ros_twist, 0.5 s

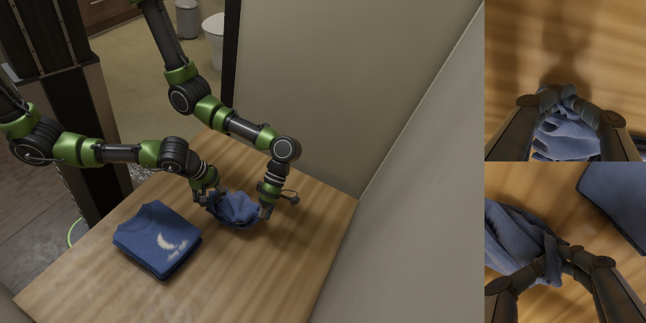R 455 155 95, 5 6 -100, -57 -82 -8, 2, tips 0 -23 143, 12 -4 143, -12 -2 144. L 605 263 94, 0 0 -100, 35 -94 0, 0, tips 0 4 144, 12 5 144, -12 -6 147. Base. Camera 895 -209 903, -45 52 -73, 68 72 9

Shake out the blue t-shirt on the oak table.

right_twist: {linear: {x: 0.000, y: 0.001, z: 0.089}, angular: {x: 0.00, y: 0.00, z: 0.00}}
right_gripper: {position: 0.000}
right_thumb: {thumb_x: 0.000, thumb_y: 0.000, thumb_z: 0.000}
right_index: {index_x: 0.000, index_y: 0.000, index_z: 0.000}
right_middle: {middle_x: 0.000, middle_y: 0.000, middle_z: 0.000}
left_twist: {linear: {x: -0.002, y: 0.000, z: 0.087}, angular: {x: 0.00, y: 0.00, z: 0.00}}
left_gripper: {position: 0.000}
left_thumb: {thumb_x: 0.000, thumb_y: 0.000, thumb_z: 0.000}
left_index: {index_x: 0.000, index_y: 0.000, index_z: 0.000}
left_middle: {middle_x: 0.000, middle_y: 0.000, middle_z: 0.000}
cmd_vel: {linear: {x: 0.000, y: 0.000}, angular: {z: 0.000}}
